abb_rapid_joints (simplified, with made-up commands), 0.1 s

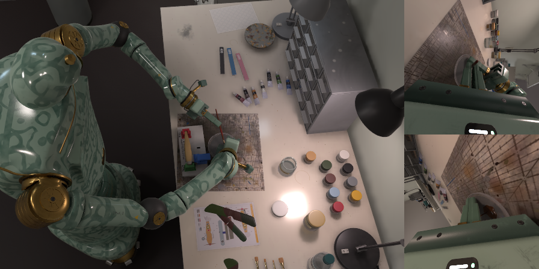R joints 58 2 -58 49 86 -50 -123, 612 79 17, 27 69 -67, -24 -63 -74, 0. L joints 37 46 -58 106 17 -31 118, 554 143 66, 75 -48 -45, 14 -55 82, 4. Torso joints 286. Base. Camera 422 -522 1354, 5 43 -90, 100 -6 3
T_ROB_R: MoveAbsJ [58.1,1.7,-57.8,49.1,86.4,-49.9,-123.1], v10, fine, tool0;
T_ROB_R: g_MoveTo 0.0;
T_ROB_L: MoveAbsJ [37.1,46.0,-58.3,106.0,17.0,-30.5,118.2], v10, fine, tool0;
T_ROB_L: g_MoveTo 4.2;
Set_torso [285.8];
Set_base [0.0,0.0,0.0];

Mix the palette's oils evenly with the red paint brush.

T_ROB_R: MoveAbsJ [58.2,0.9,-57.9,47.3,86.5,-50.0,-123.9], v80, fine, tool0;
T_ROB_L: MoveAbsJ [32.9,46.3,-57.0,111.2,13.2,-34.5,121.7], v300, fine, tool0;
T_ROB_L: g_MoveTo 0.0;
